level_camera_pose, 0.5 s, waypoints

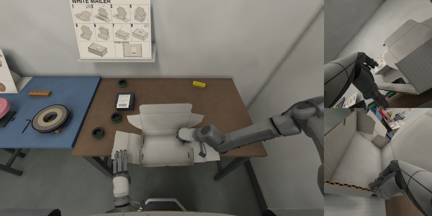R 123 760 363, 8 97 21, -92 0 38, 0, tips 17 39 134, 24 51 134, 6 53 133, -11 55 130. L -178 705 230, -14 31 94, 5 95 -30, 104, tips 9 10 133, 25 -111 135, 6 -113 135, -12 -113 131. Base. Head 0 52. Camera 780, 0 78 62, 100 0 0
R531690341508597521408500538000t500500500i500500500m500500500r500500500 L455676308486531594505595470104t500500500i500500500m500500500r500500500 B500500500 E500500

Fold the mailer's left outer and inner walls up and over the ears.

R532695340509598520407501538000t504532486i496486493m500496498r500499500 L456674317485531594505595469104i500498499r500501500
